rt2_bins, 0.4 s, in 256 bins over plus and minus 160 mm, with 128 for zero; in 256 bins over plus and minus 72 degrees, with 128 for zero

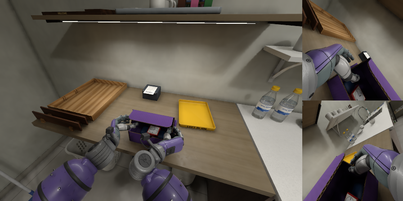R 476 -115 112, 95 -16 -25, -17 -99 -2, 0, tips 16 40 124, 21 54 125, 4 54 125, -12 53 121. L 542 74 112, 61 -76 -23, -76 -64 12, 56, tips 15 -11 124, 21 -82 125, 4 -82 125, -12 -83 122. Base. Camera 106 -3 531, 82 -3 -57, -4 -100 0

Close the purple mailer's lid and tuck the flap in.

0 128 128 128 128 128 128 255 128 128 128 128 128 128 128 128 128 128 128 128 101 137 137 128 128 127 107 128 128 128 128 128 128 128 128 128 128 128 128 128 128 128
